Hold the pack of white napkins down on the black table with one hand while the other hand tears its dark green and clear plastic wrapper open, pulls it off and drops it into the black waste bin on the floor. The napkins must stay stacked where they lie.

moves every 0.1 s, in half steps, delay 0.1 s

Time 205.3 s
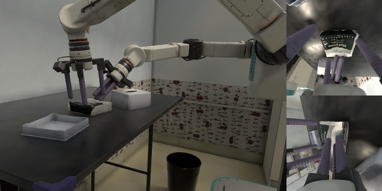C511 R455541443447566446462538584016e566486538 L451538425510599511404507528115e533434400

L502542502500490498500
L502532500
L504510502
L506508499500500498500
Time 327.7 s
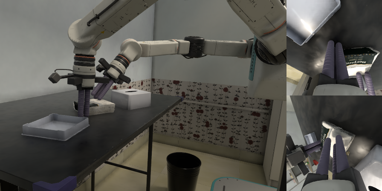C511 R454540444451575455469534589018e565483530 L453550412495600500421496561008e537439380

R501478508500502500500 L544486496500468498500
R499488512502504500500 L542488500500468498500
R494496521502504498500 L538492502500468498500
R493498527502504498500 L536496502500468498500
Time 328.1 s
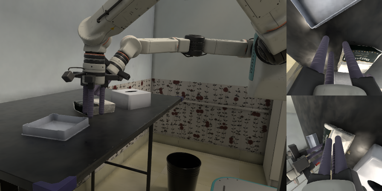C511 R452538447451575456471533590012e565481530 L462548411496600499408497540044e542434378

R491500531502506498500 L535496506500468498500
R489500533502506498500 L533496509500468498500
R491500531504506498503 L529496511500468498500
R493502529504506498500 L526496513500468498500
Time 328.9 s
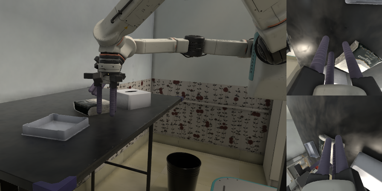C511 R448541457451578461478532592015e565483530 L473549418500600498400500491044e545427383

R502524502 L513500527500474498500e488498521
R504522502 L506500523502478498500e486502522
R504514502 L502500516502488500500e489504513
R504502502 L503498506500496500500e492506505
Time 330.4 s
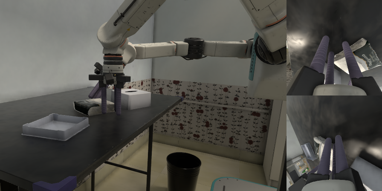C511 R448546457450578462478531592015e565485530 L475549422502600498403501475044e544426386

R508496495 L492492517522496484500
R509498491 L488494517521494486500
R511498487 L488494519511496491500
R511496487500500500500 L492494517504498496500
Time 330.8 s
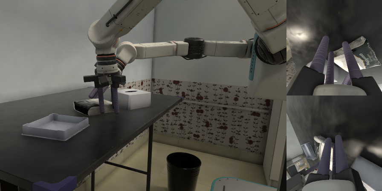C511 R449546456450578462478531592014e565485530 L472549425511599511405513473044e540433382

R513498487 L493496515502496500508
L493496509500498504500
R509498487 L494496501498500504516
L496496498496502504500
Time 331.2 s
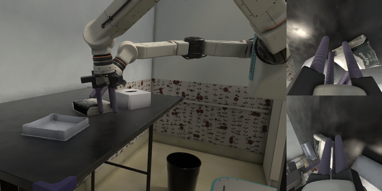C511 R449545455450578463478530593013e565484530 L471549426512599511405514472050e539433383

R511500485 L496494498499502506510
L496494498499502506500
R511500487 L494496499498500504509
R509500487 L494496499498500504500
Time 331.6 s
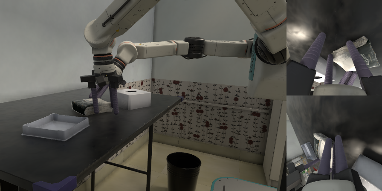C511 R449545455450578463478530593013e565484529 L471549425510599509404512473072e540433383

L496496496498500504510
L496496496498500504500
R511500487 L496494498498500504505
L496494498
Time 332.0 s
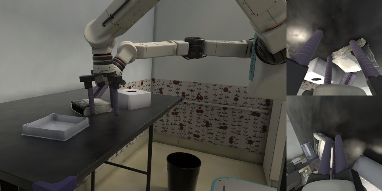C511 R448545455450578463478530593013e565484528 L470549423508599507404510473087e541432382

L496496500
hold
hold
hold
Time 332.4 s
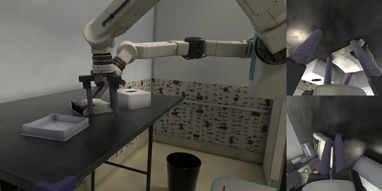C511 R448545454450578463478530593014e565485528 L470549422508599507404510474088e541432382

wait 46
R504498496 L506494497
R498500502 L515494488
R499500508 L518492482
R499494514 L518484482
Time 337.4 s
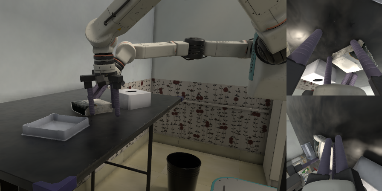C511 R447546455451578462478531592015e565485527 L472548419507599507404509473089e543431379

R499474514 L511448489498496502500
R503458506 L504420496498490502528
R504458502 L482436502496484502500
R504470502 L458474502494478501500e476498543
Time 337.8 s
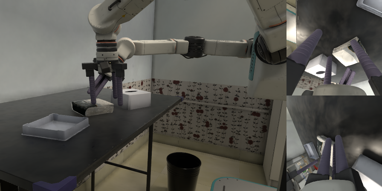C511 R447539457450578462478531592015e565482528 L471536418505600507406507466102e548426379

R506486495498496502500 L424496504494474501500
R511494487496494502500 L402498506494472503500
R518496478496492504500 L402502506494472505500
R525494467496492504500 L410504505494472505500
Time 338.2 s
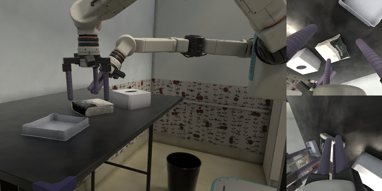C511 R448538454451576459474532591015e565482530 L452536419503600503415504447116e537432391

R530494459496492504500 L414508505495472507500
R532496457496494504500 L422512504495474507500
R521498474498496502500 L452510501498484504500
hold
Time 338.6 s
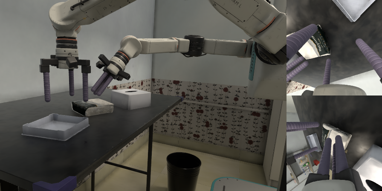C511 R453537446451574455469533589015e565481532 L436539419501600500426501433116e528442402

L502496500
hold
hold
hold
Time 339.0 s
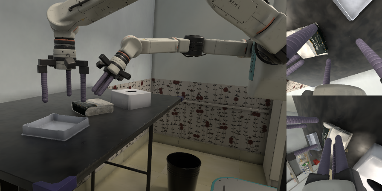C511 R454537446451574455469533589015e565481532 L436539419500600501426500433116e528442401

hold
hold
R504512500
R504526498
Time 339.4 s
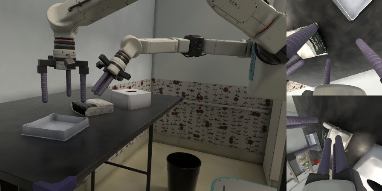C511 R454537446451574455469533589015e565481532 L436539419500600500426500433116e528442401

R504530498 L506504497498498500500
R504524500 L510510497
R504522500 L512512499
R504528498 L508514503
